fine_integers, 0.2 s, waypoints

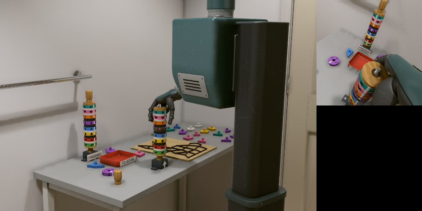R 555 -183 202, -10 29 -95, 91 40 3, 70, tips 15 4 124, 24 89 126, 7 89 125, -10 40 66, -21 40 59. Base. Camera -722 771 557, 79 -58 -18, -59 -81 0
55486,-18301,20228,-15668,-24196,-2840,6964,1459,438,12421,2392,8928,12550,656,8876,12539,-997,3987,6599,-2101,3950,5914,0,0,0

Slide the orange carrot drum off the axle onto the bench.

55755,-18414,20344,-15671,-24197,-2841,5962,1459,1037,12421,2392,8429,12550,656,8377,12539,-1003,3978,6597,-2069,3954,5920,2,1,2
